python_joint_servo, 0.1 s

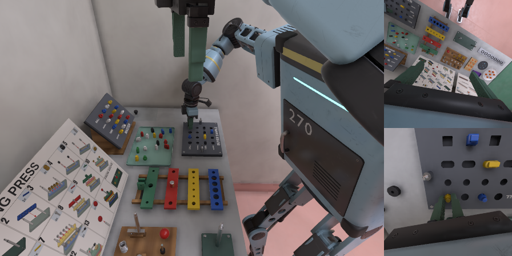R joints 0 96 -24 112 77 -48 28, 293 -511 29, 2 0 -100, 3 100 0, 16. L joints 135 4 -73 69 -69 115 -105, 432 -12 523, 0 0 -100, 0 100 0, 110. Torso joints 470. Base. Camera 511 327 632, -21 -78 -58, -97 25 2
right.servo_j([-0.002, 1.679, -0.420, 1.953, 1.350, -0.835, 0.496])
right.gripper.move(0.016)
left.servo_j([2.362, 0.061, -1.280, 1.209, -1.202, 2.009, -1.838])
left.gripper.move(0.110)
torso.move(0.470)
base.move(0.000, 0.000, 0.000)

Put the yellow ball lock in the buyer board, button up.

right.servo_j([-0.003, 1.677, -0.421, 1.953, 1.346, -0.834, 0.498])
right.gripper.move(0.031)
